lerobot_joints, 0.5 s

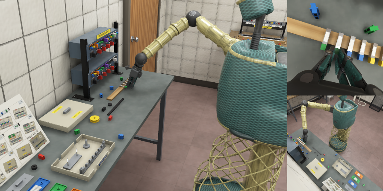R joints 115 33 43 99 -93 -46 65, 849 -194 907, 34 0 -94, 0 -100 0, 12. Torso joints 670. Base. Camera 83 1638 1851, 30 -83 -46, -93 -35 4
{"j1.pos": 114.6, "j2.pos": 33.5, "j3.pos": 43.1, "j4.pos": 98.8, "j5.pos": -93.3, "j6.pos": -45.8, "j7.pos": 65.2, "grip.pos": 11, "t1.pos": 670.5, "forward.pos": 0.0, "left.pos": 0.0, "turn_left.pos": 0.0}

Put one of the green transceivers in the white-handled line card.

{"j1.pos": 117.9, "j2.pos": 35.2, "j3.pos": 44.3, "j4.pos": 99.2, "j5.pos": -89.5, "j6.pos": -48.7, "j7.pos": 61.2, "grip.pos": 0, "t1.pos": 670.9, "forward.pos": 0.0, "left.pos": 0.0, "turn_left.pos": 0.0}
